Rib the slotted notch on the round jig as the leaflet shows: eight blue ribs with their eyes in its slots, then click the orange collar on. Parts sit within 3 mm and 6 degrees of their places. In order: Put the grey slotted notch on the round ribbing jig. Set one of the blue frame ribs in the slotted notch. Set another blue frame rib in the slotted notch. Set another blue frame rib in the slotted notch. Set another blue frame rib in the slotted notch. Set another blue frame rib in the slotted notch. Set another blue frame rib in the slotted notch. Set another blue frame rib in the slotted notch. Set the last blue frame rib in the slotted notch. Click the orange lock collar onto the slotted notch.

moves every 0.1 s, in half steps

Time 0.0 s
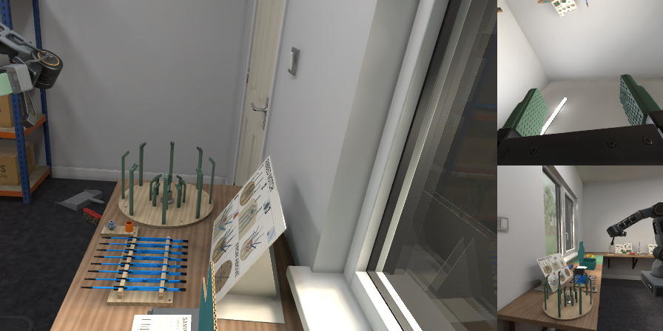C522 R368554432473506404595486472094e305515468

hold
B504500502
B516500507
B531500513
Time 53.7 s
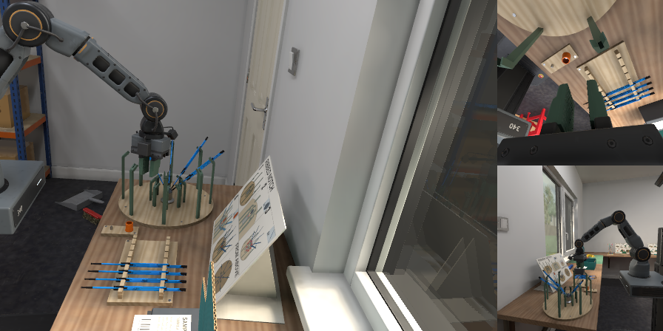C522 R440622503497600491597500475020e373526487

R518534404482554508500
R517538408482552508500
R516544407481554510500
R517548411485554513500
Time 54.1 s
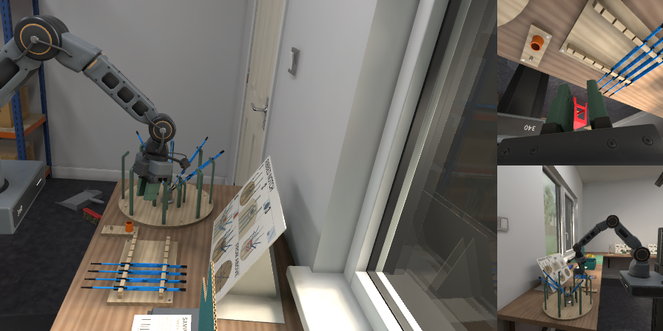C522 R443632480483597481575500434020e382532482

R516554413486554515500
R516558415486552515500
R514562421488552516500
R513566427490552516500
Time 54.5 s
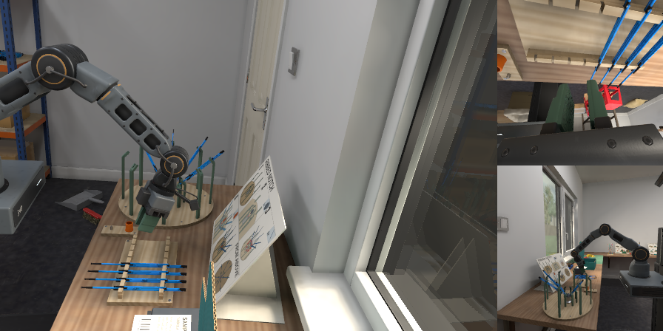C522 R447645462463591483543500410020e395546474

R511566437492548517500
R509560451494542515500
R506546466497532512500
R502528482498518508500
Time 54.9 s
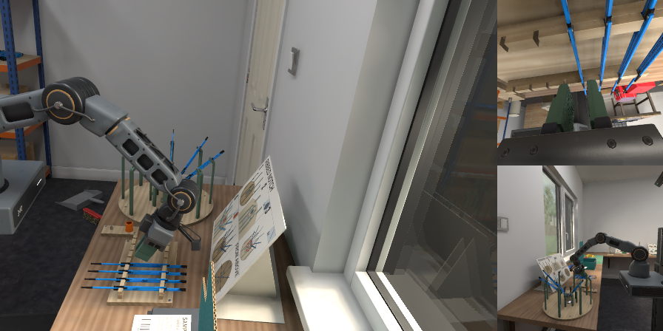C522 R448656453450586492515500401020e404563466

R502512492499508504500
hold
R500500500
hold
hold
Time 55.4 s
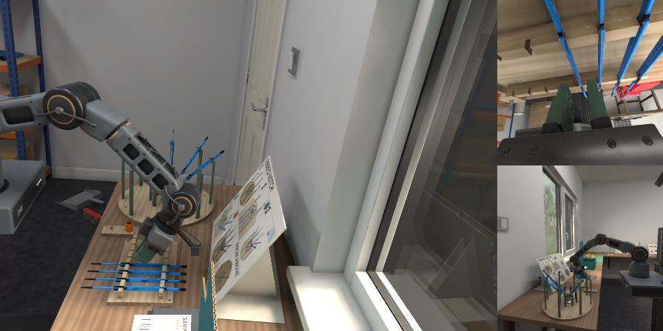C522 R449657452449586493514500401020e405565465

R500510500
R500520500
R500528500
R500530500
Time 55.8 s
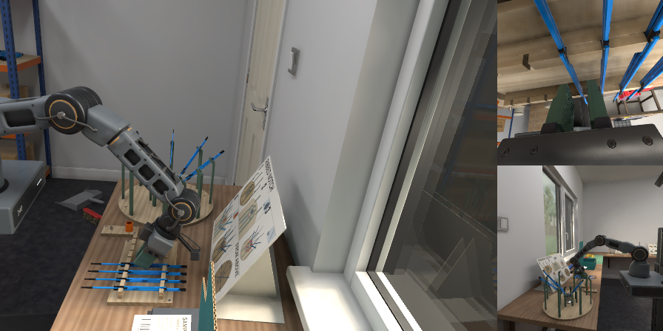C522 R448662452449586493514500401020e406568464

R500528500
R500520500
R500510500
hold
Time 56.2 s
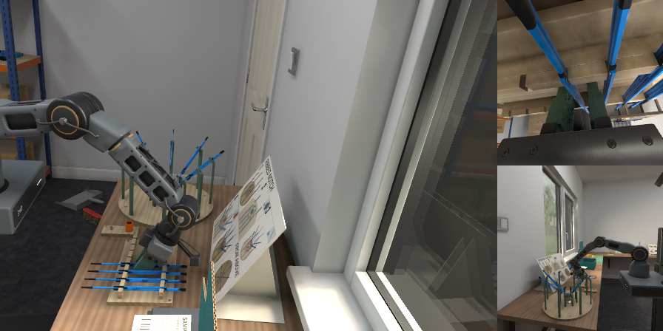C522 R448665452449586493514500401020e407571464

hold
hold
R500500500500500500480
hold
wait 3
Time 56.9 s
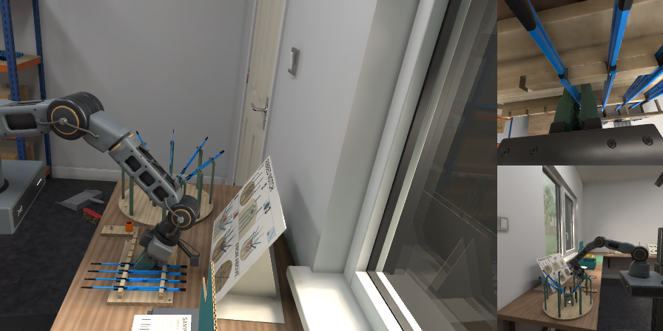C522 R448665452449586493514500401007e407571464

hold
R500498500
R500494500
R500482502500496498500
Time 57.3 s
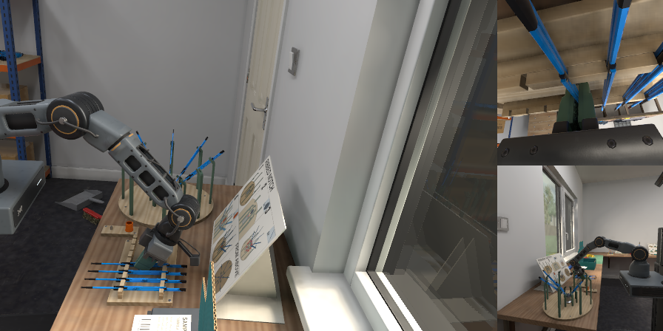C522 R449665452449586493514500401002e407571464

R498468501501488496500
R496454507502476492500
R494442515503462488500
R490436524505454487500
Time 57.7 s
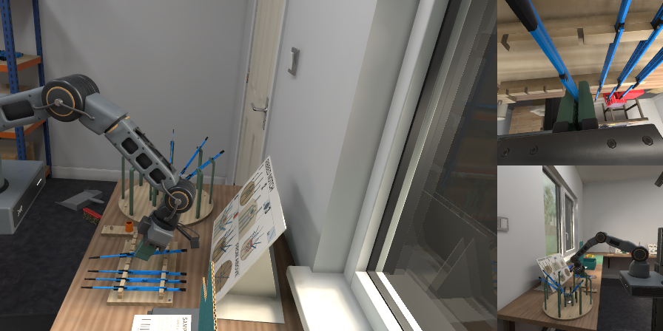C522 R448657453454588487527500404002e403559467

R486432532505448487500
R482432541507446487500
R480432549509446486500
R479436555511446488500
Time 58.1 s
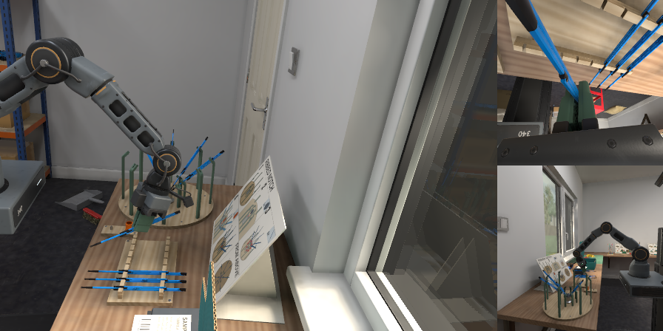C522 R444641463474594477566500425002e391540474

R478438559513446489500
R477442562514448491500
R477444564516446493500
R478448569516446493500
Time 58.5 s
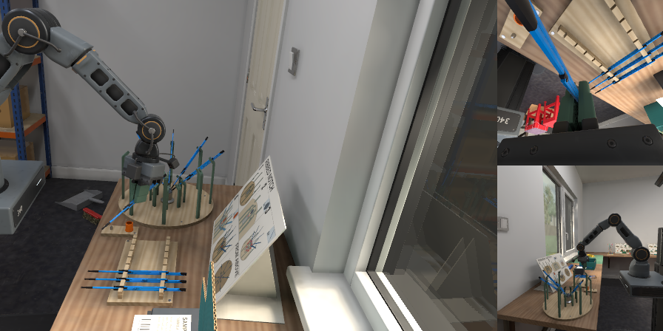C522 R440629474489597479588500453002e377528479

R477452571515446495500
R474456574517446498500
R474460576516446500500
R476466577518446500500
